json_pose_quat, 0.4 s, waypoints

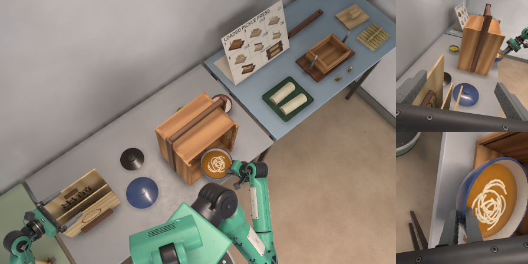R 150 -480 113, 52 13 -84, 83 15 54, 12. L 506 92 404, -3 -93 -36, -100 4 -2, 110. Base. Camera -46 20 1765, 24 -31 -92, -78 -63 1
{"right": {"position": [0.150, -0.480, 0.113], "rotation": [0.166, 0.612, 0.739, 0.227], "gripper": 0.012}, "left": {"position": [0.506, 0.092, 0.404], "rotation": [0.402, 0.567, -0.599, 0.398], "gripper": 0.110}, "base": [0.000, 0.000, 0.000]}

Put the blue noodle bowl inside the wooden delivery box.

{"right": {"position": [0.238, -0.492, 0.090], "rotation": [0.174, 0.609, 0.737, 0.235], "gripper": 0.007}, "left": {"rotation": [0.402, 0.567, -0.599, 0.399]}}
